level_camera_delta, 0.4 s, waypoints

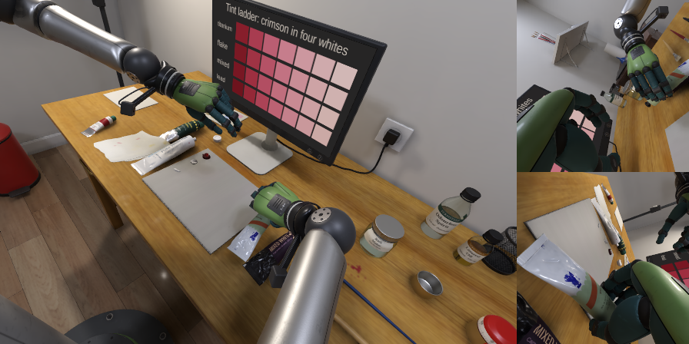R 85 454 346, 15 86 48, -81 -18 57, 26, tips 13 26 125, 21 66 125, 4 68 125, -12 68 122, -28 65 109. L -34 327 486, 64 76 10, -67 49 56, 44, tips 15 -17 124, 24 -76 125, 7 -76 126, -10 -40 66, -22 -40 59. Camera 520, 9 68 73, 99 -13 0

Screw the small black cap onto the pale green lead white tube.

R504532504497505501485t497518494i500494498m501494498r501495499l500501500 L499512536483450527501t500500500i500500500r500500500l500500499
